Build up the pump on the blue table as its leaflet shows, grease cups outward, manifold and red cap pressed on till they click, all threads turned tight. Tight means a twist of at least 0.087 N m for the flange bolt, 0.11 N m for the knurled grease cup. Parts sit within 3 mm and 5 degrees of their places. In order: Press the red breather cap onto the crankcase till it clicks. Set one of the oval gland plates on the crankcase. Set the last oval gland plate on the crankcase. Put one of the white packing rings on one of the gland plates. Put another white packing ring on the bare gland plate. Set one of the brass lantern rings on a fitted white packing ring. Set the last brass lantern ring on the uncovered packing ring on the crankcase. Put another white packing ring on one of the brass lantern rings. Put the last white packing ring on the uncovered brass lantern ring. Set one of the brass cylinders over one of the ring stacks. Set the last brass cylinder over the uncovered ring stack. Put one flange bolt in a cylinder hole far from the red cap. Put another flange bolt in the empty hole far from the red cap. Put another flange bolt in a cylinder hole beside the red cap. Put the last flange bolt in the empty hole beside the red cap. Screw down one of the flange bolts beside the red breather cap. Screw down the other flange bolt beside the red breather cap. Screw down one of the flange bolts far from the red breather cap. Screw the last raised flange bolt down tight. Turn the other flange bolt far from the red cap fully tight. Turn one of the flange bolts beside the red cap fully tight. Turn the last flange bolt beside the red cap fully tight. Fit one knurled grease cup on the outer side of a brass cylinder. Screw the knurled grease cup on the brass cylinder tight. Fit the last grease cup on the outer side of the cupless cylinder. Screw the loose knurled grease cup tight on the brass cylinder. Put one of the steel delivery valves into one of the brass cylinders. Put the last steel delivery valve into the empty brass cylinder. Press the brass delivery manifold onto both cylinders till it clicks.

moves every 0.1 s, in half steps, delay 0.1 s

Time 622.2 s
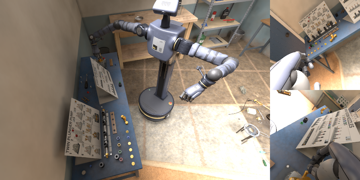C551 R390724560501600499532499405001t524541622i523553623m505561626r490543556l478542551e448655606 L578676375500600500595500532023t517479606i516427608m506456574r490460566l479461560e660650428

Rt491482503i502518502m501510500r501497507
Rt490480503i501514502m500510501r500499507l500499503
Rt492485500i500507500l500500502
Rt496492500m500502500r500500502l500500502
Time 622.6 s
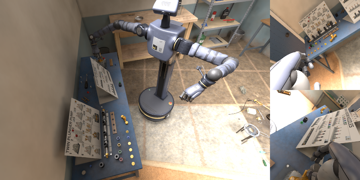C551 R389724560501600499532499405030t516526624i524570626m506571626r490540564l478540556e448655606 L578676375500600500595500532023t517479606i516427608m506456574r490460566l479461560e660650428

Rt496492500r500500501
R498492502t499498500
R492474502500500502500t501502500l501500501
R488462502t502504500
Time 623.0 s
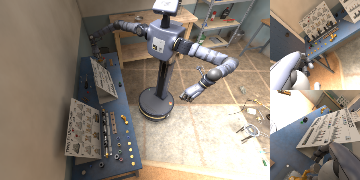C551 R389723560501600500532499405038t513518624i524571625m507572625r490540566l478540558e448654607 L578676375500600500595500532023t517479606i516427608m506456574r490460566l479461560e660650428

R492464502
R498474500l500499501
hold
hold
